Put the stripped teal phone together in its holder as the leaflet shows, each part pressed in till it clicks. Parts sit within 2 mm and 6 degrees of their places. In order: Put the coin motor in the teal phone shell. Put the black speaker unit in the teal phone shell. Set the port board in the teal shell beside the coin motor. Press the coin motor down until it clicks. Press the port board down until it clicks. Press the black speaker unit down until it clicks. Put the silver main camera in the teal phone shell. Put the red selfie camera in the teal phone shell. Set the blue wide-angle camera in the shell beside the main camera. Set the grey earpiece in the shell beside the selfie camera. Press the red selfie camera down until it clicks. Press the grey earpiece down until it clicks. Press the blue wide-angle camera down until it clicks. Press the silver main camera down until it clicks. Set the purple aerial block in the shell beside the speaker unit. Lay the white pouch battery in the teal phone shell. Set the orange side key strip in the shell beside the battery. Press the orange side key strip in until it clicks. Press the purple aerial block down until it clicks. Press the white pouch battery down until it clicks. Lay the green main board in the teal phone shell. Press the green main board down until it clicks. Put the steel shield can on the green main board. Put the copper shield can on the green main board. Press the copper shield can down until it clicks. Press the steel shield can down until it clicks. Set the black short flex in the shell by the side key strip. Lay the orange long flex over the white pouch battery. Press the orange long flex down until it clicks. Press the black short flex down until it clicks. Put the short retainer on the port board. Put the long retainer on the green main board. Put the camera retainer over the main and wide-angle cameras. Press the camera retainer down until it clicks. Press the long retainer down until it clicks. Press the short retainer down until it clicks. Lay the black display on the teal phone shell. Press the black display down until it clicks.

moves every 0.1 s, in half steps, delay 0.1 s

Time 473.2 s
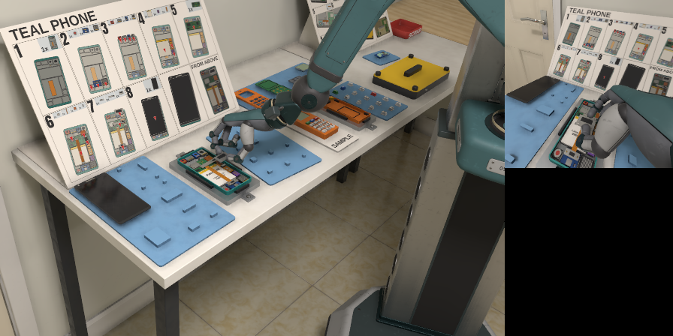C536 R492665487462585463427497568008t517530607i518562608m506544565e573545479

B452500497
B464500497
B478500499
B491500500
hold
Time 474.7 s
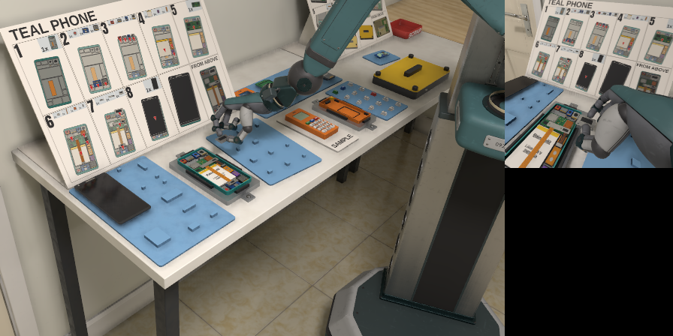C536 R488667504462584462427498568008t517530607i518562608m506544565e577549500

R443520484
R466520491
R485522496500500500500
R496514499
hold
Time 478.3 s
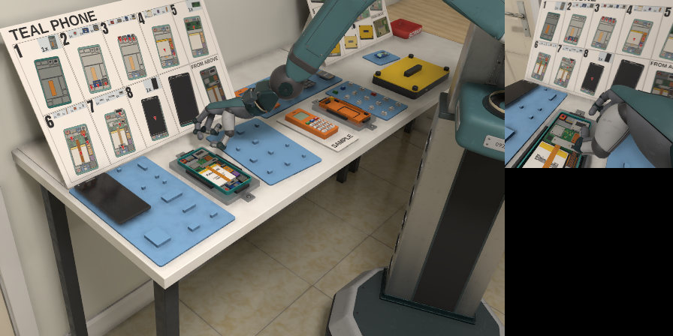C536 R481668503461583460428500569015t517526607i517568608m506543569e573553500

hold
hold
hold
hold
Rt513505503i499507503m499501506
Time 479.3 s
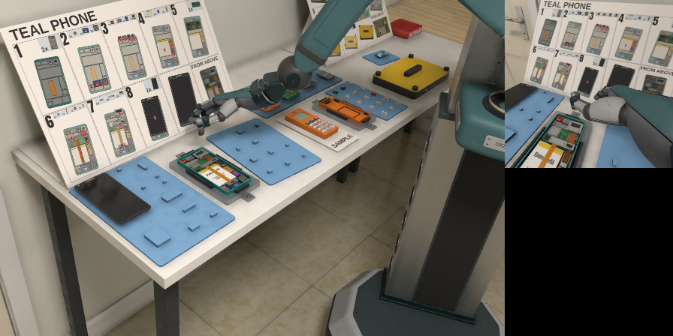C536 R484664504460583460429500570032t569573594i520628609m503613626e576550500

Rt486521485i505506495
Rt492504499i503500501m501500500
Rt495492510i503493506m500451519
Rt491484517i503479516m501404499
Rt481479517i502475517m501404458
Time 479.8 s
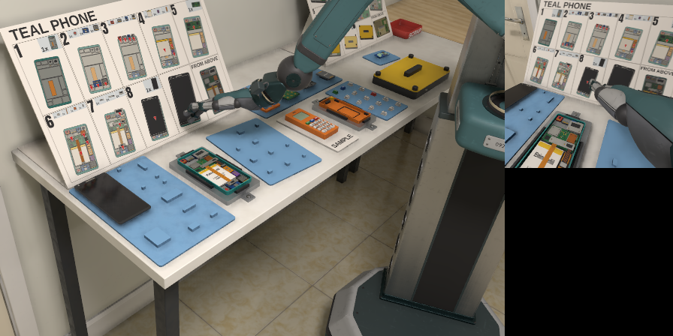C536 R484664504460583460429500570013t555599580i528635606m504620623e576550500

Rt479484511m501442442
Rt485490506i500489506
Rt492497501i500495502
Rt499497501m500500493
R500500500501498498500t500498500
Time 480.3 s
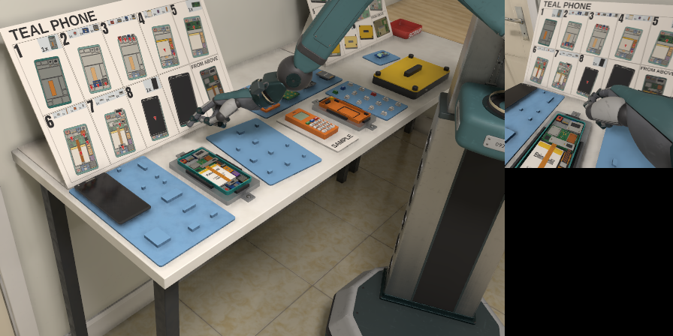C536 R484664504460583460429500570000t532580594i529610621m506540568e576550500

R504502498511490496500
R510502498519482495500
R514504496524476493500m500500499
R514504496526476493500
R511502496525476495500
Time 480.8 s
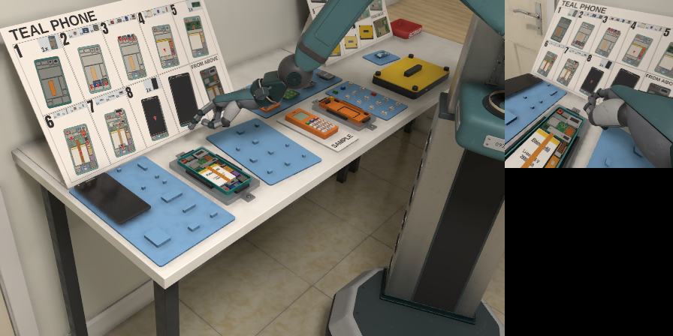C536 R486665504469589467420494560000t533578595i529610621m506540564e576549500

R511502496525476495500
R512504495525474492500
R512504495525474492500
R512504495524474493500
R514504496524476493500
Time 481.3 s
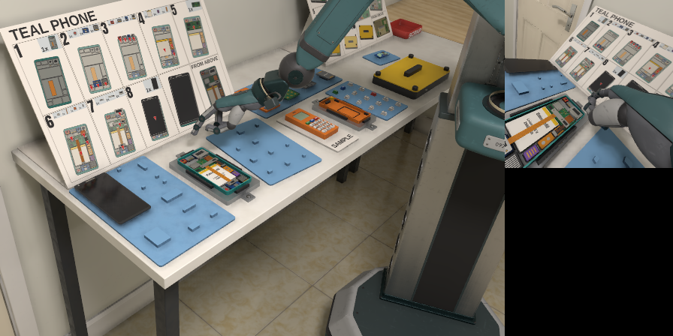C536 R490667504480596482409488539000t533578595i529610621m506540564e577548499

R514506496524474493500
R512506495524474493500
R512512495522476495500
R511518496518480497500
R508524496511488496500
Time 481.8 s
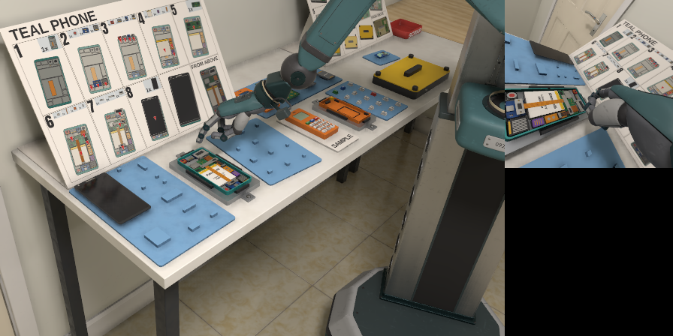C536 R493669503487599499402487515000t533578595i529610621m506540564e578547498

R503524497504494498500
R498520499
R500516500
R502516501
R504520501
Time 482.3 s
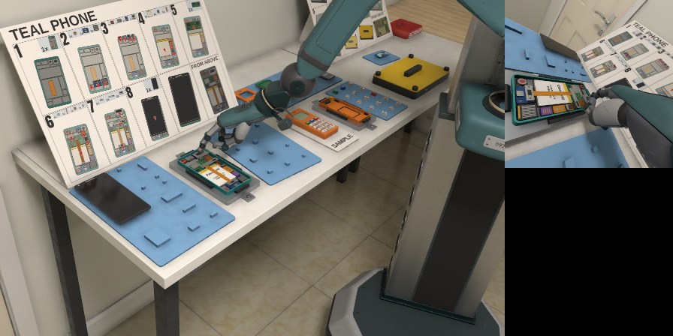C536 R494674503488599501401488510000t533578595i529610621m506540564e575550498

R504522501
R506524499
R506528499i499497501
R504530501i500496502
R503530503
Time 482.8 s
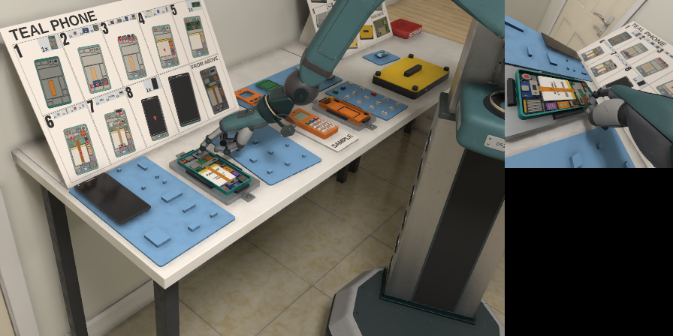C536 R495677503484599501402484511000t533578595i528615619m506540564e573552498

R503530503i501491504
Ri501489505
Ri501488505
R497514503i501487506
R495502503i501486506
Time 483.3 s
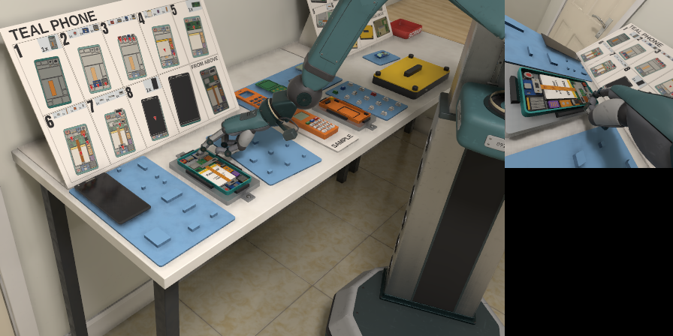C536 R495678502482598501402482511000t533578595i528617618m506540564e573553498

R493490505i502488505
R493484505i502489504
R496476502i501491503
R499474502i500492502
R502480501i499500499
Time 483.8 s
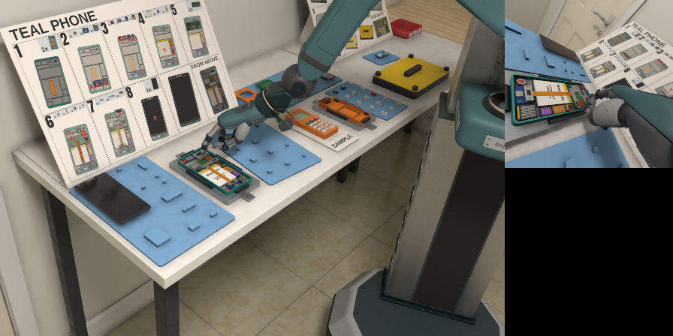C536 R494673503487599501401487511000t533578595i530604624m506540564e575550498

Ri499506498
Ri499508498
Ri500505498
R501500498i500502499
R507502488500498500500
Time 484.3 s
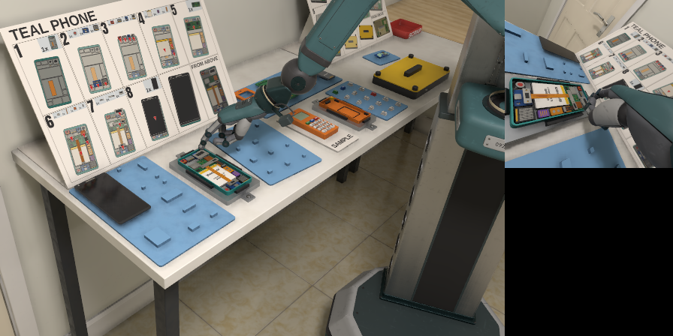C536 R494671503488599501401488511000t533578595i529609622m506540564e576548498

R515502476500496500500
R520502470500494500500
R523504469500494500500
R517506476
R512508482500498500500
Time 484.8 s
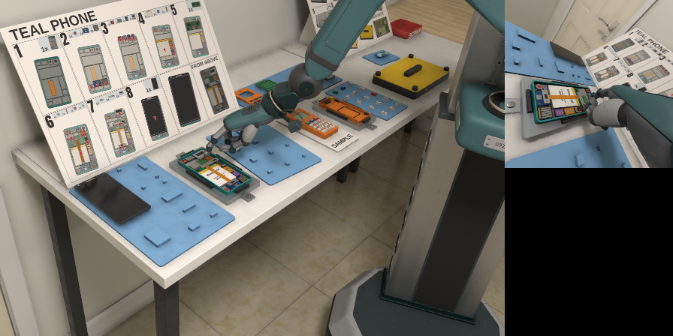C536 R498672497488599501401488507000t533578595i529610621m506540564e577547496

R505508491500498500500
R501510496
R501516498
R503522500
R504522498
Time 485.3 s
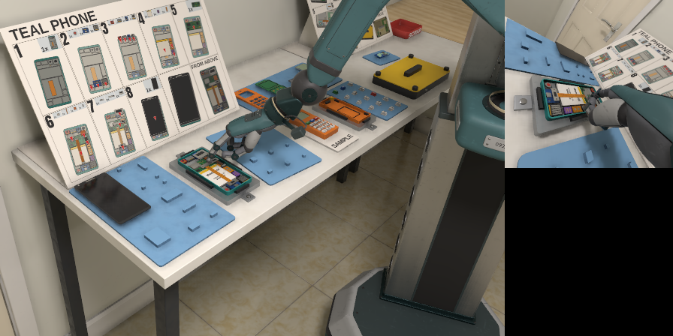C536 R499675495487599501401487506000t533578595i529610621m506540564e576548495

R506524499
R504526501
R504530501
R504530501
R503530503i501494503
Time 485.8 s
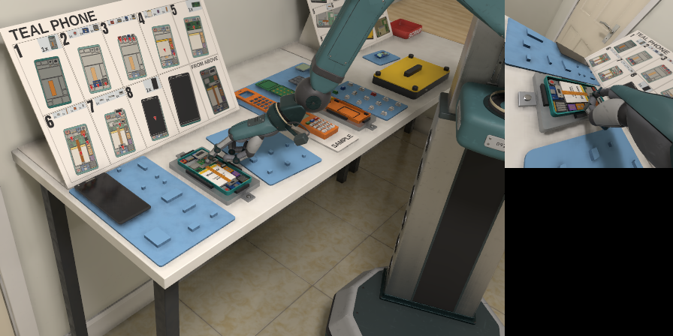C536 R500677495483599500402483506000t533578595i528617618m506540564e574551495

Ri501492504
Ri501490505
R497510503
R496498505i501486506
R493488505i501485506
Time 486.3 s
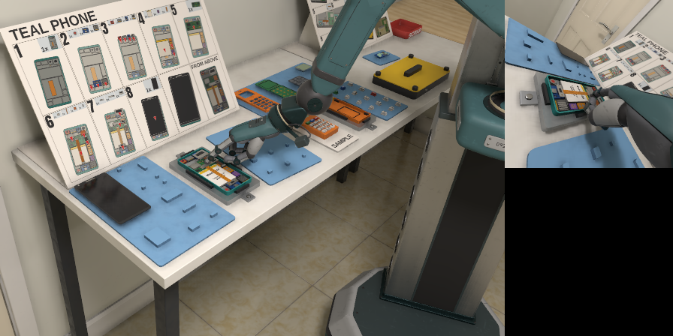C536 R500677495483598500402483506000t533578595i529618618m506540564e574551494

R495480503i500484506
R497476503i500486505
R499474502i499490503
R499482502i500501499
R500492500i499507498
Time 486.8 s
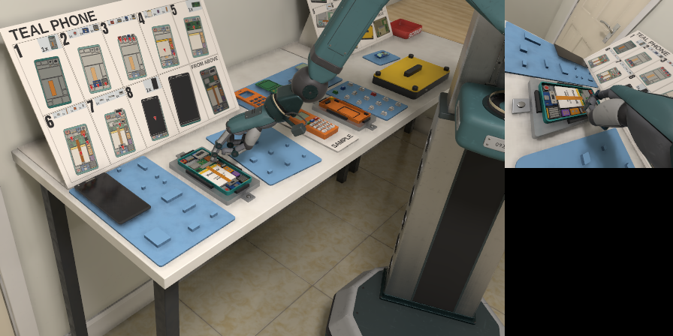C536 R499672495487599501401487506000t533578595i529599625m506540564e577547494

Ri500509497
Ri500507498
R501500498
R512500489500498500500
R523500475500496500500
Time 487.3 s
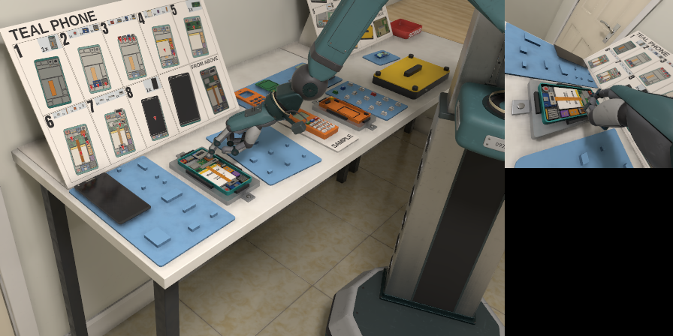C536 R499671495488599501401488506000t533578595i529610622m506540564e578546494

R540502458500492500500
R547502448500490500500
R545502449500490500500
R538502456500490500500
R528506466500492500500
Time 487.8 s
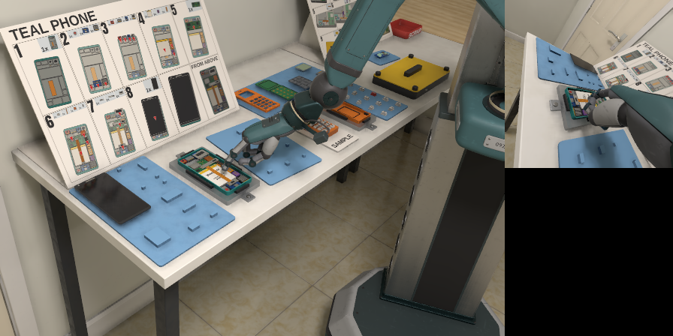C536 R509672484487599500401487498000t533578595i529610622m506540564e581543490

R519506477
R510510488498498499500
R504512495
R501516498
R503520500
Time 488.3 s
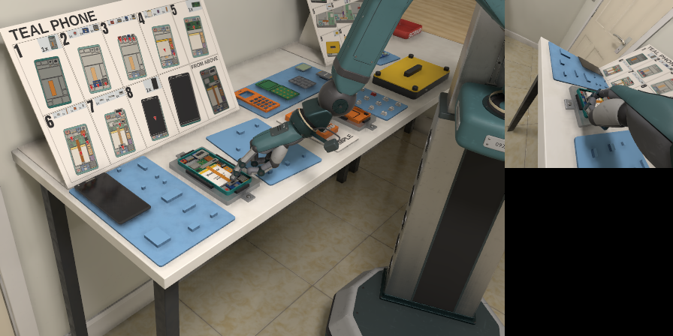C536 R513674481488599499401488495000t533578595i529610622m506540564e581543488

R506522499
R506524499i500499500
R504526501
R504528501i500495502
R505528504
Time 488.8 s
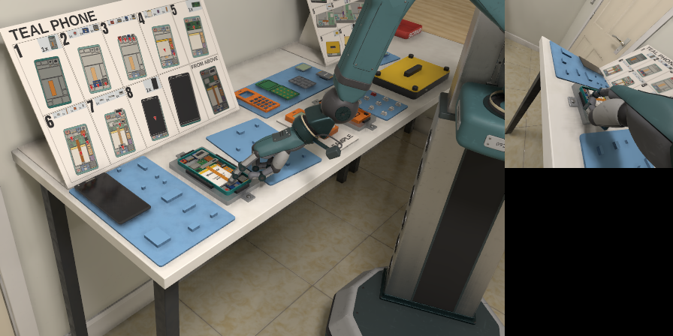C536 R513677480484599499401484496000t533578595i529617618m506540564e578546487

R503526503i501493503
Ri501491504
R500520503i501489505
R499510504i501487506
R495496503i501485506
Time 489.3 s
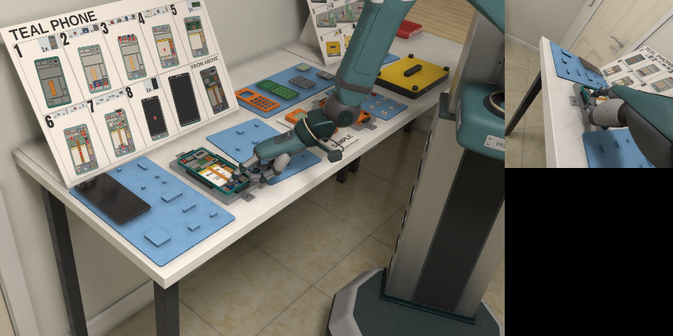C536 R514678480482598498402482496000t533578595i529619617m506540564e577547487

R493486502i501485506
R495480503i500485505
R497476503i500487504
R499474502
R500482500i500503499
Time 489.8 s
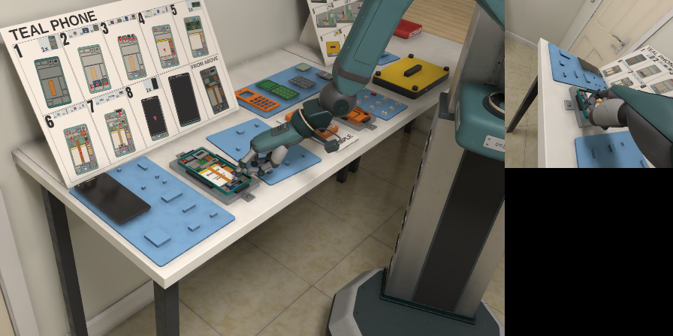C536 R512673480487599499401487495000t533578595i529600624m506540564e581543488

Ri500509498
Ri500510497
hold
R500498500
R500484500
